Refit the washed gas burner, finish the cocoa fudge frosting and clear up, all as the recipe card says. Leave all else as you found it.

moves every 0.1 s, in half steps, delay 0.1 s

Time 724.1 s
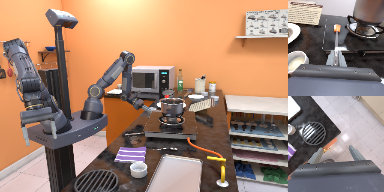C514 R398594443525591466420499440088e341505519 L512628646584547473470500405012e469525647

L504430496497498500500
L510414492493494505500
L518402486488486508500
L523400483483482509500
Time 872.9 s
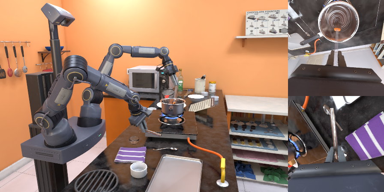C514 R500618524528591532441542431012e429525464 L554568591536589471564500577011e454511603

hold
hold
hold
hold
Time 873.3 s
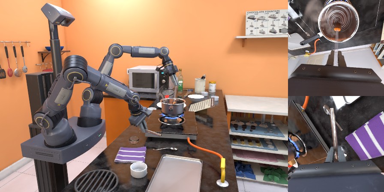C514 R500618524528591532441542431012e429525464 L554568591536589471564500577011e454511603

hold
hold
hold
hold
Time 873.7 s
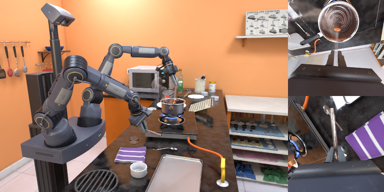C514 R500618524528591532441542431012e429525464 L554568591536589471564500577011e454511603

hold
hold
hold
hold
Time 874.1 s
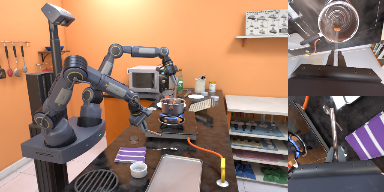C514 R500618524528591532441542431012e429525464 L554568591536589471564500577011e454511603

hold
hold
hold
hold
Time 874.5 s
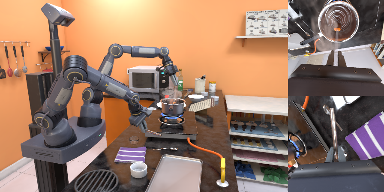C514 R500618524528591532441542431012e429525464 L554568591536589471564500577011e454511603

hold
hold
hold
hold
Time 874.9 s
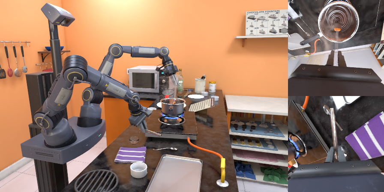C514 R500618524528591532441542431012e429525464 L554568591536589471564500577011e454511603

hold
hold
hold
hold
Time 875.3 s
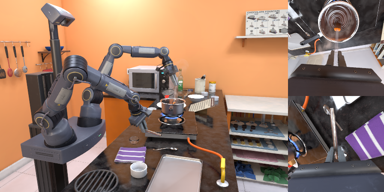C514 R500618524528591532441542431012e429525464 L554568591536589471564500577011e454511603

hold
hold
hold
hold
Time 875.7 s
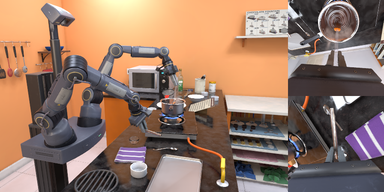C514 R500618524528591532441542431012e429525464 L554568591536589471564500577011e454511603

hold
hold
hold
hold
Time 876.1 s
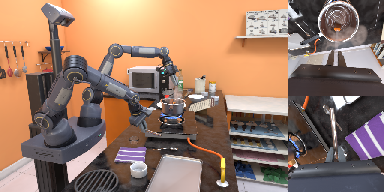C514 R500618524528591532441542431012e429525464 L554568591536589471564500577011e454511603

hold
hold
hold
hold
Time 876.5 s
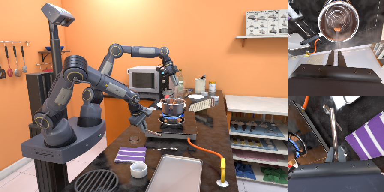C514 R500618524528591532441542431012e429525464 L554568591536589471564500577011e454511603

hold
hold
hold
hold
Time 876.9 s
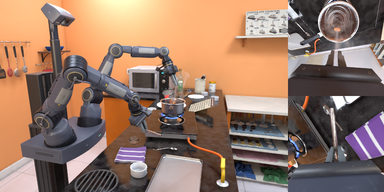C514 R500618524528591532441542431012e429525464 L554568591536589471564500577011e454511603

hold
hold
hold
hold
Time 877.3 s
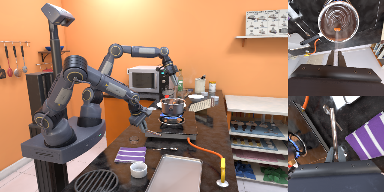C514 R500618524528591532441542431012e429525464 L554568591536589471564500577011e454511603

hold
hold
hold
hold
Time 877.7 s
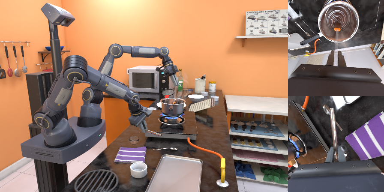C514 R500618524528591532441542431012e429525464 L554568591536589471564500577011e454511603

hold
hold
hold
hold
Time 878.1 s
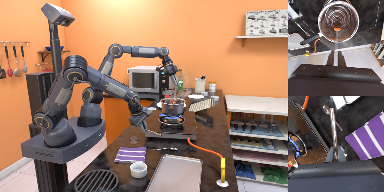C514 R500618524528591532441542431012e429525464 L554568591536589471564500577011e454511603

hold
hold
L516498501
L531498507
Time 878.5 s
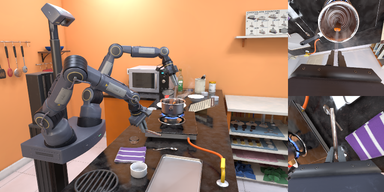C514 R500618524528591532441542431012e429525464 L554568591536589471564500577011e454511603

L529498534
L506496559
L472496564
L443496551
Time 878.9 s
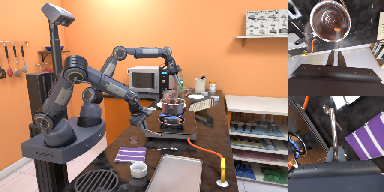C514 R500618524528591532441542431012e429525464 L558568600536589471564500577011e460515604

L425496526
L418498504
L432498474
L455498448
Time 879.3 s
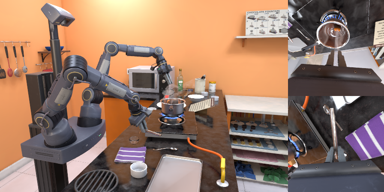C514 R499618524528591532441542431012e429525464 L543567604537588471563499577011e446508610

L491500430
L518500424
L543498431
L557498449
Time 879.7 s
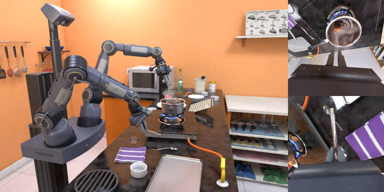C514 R500618524528591532441542431012e430525464 L543568590535589471564500577011e443507608

L571498470
L576498491
L565498521
L544498550
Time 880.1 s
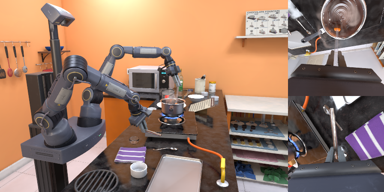C514 R500618524528591532441542431012e429525465 L558568585535589471564500577011e457513600

L509496570
L480496576
L454496566
L437498551
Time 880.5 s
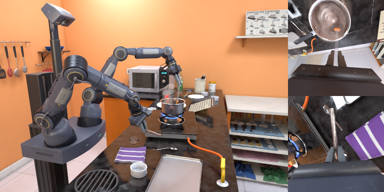C514 R500618524528591532441542431012e429525465 L559568599536588470564500577011e461515604

L425498532
L420498511
L431498481
L452498454
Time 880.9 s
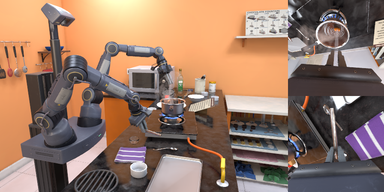C514 R499618524528591532441542431012e429525464 L544568604537588471563499577011e447509610

L494498438
L533498443
L555500472
L557498509
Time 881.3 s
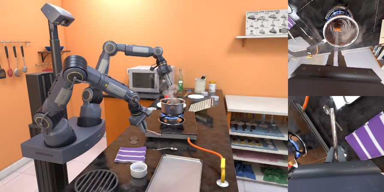C514 R500618524528591532441542431012e430525464 L545568593535589471564500577011e445507608

L525496547
L487496561
L450496549
L432498519
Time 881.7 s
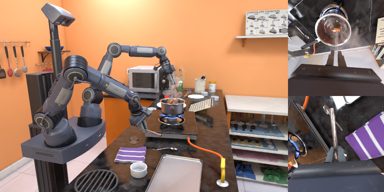C514 R500618524528591532441542431012e429525464 L549568602536589471564500577011e451510608

L445498474
L472498439
L505500423
L529500426
